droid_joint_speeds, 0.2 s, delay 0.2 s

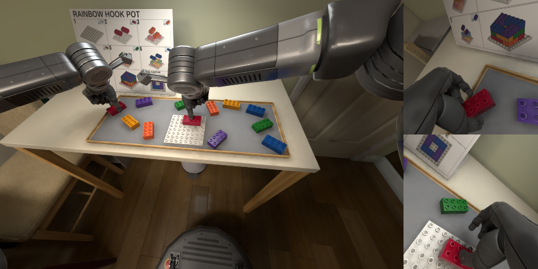R joints 131 0 -112 88 81 -67 92, 554 91 865, -1 1 -100, 100 -1 -1, 24, tips 14 20 124, 15 75 126, 7 43 74, -10 41 66, -21 39 59. L joints 124 58 -109 99 63 -92 97, 570 402 851, 0 1 -100, -52 -85 0, 25, tips 15 -19 125, 15 -74 126, 6 -44 75, -10 -40 66, -21 -39 59. Torso joints 137. Base. Head 6 39. Camera 193 11 1202, 60 8 -79, 11 -99 -2

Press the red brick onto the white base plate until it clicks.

[0.17, 0.01, 0.07, -0.04, 0.19, -0.05, -0.13, 0.73, 0.000, 0.000, 0.000, 0.000, 0.000, 0.000, 0.000, 0.000, 0.000, 0.000, 0.000, 0.000, 0.000, 0.000, 0.000, 0.01, 0.02, 0.02, 0.00, 0.03, 0.02, -0.01, 0.79, 0.000, -0.025, 0.000, 0.000, 0.021, 0.000, 0.000, 0.000, 0.000, 0.000, 0.000, 0.000, 0.000, 0.000, 0.000, -0.004, 0.000, 0.000, 0.00, 0.00, 0.00]
